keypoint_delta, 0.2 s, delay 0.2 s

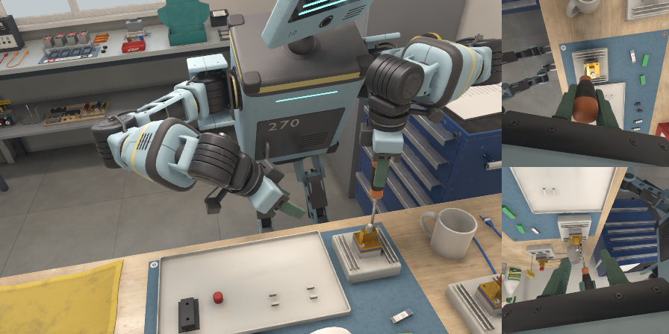R 40 514 543, 60 75 28, -42 0 91, 50. L 223 499 597, 1 100 0, -19 0 -98, 29. Base. Camera 740, -4 61 79, 100 7 0

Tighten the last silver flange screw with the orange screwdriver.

R500500500 L501500497523501533476501467 B500500500
